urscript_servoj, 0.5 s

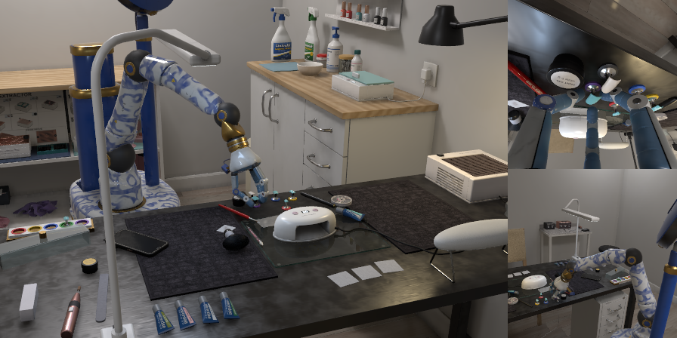R joints -24 16 6 100 -17 35 -33, 562 248 774, 49 13 -86, 20 95 26, 27, tips 0 -22 147, 18 11 146, -18 11 146. Torso joints 229. Base. Camera 1844 -475 1418, -82 45 -35, 48 88 0
servoj([-0.4245, 0.2864, 0.1128, 1.7456, -0.2894, 0.6133, -0.5829])
rq_move(207)
set_thumb([0.000, -0.022, 0.147])
set_index([0.018, 0.011, 0.146])
set_middle([-0.018, 0.011, 0.146])
set_torso([0.229])
set_base([0.000, 0.000, 0.0000])

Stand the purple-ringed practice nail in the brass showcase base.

rq_move(237)
set_thumb([0.000, -0.013, 0.146])
set_index([0.010, 0.005, 0.147])
set_middle([-0.010, 0.006, 0.147])
set_base([0.000, 0.000, 0.0001])
